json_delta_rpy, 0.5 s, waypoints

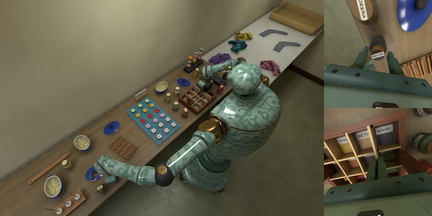R 388 -177 931, 1 -2 -100, 2 -100 2, 4. L 303 718 939, -1 0 -100, 87 -49 -1, 48. Base. Camera -43 697 1958, 41 -41 -82, -68 -73 2

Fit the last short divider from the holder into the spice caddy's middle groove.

{"right": {"position": {"x": -0.1, "y": -5.6, "z": -3.4}, "rotation": {"roll": -0.5, "pitch": -0.1, "yaw": 0.0}, "grip": 0.00}, "left": {"position": {"x": 0.3, "y": -0.1, "z": -0.1}}}
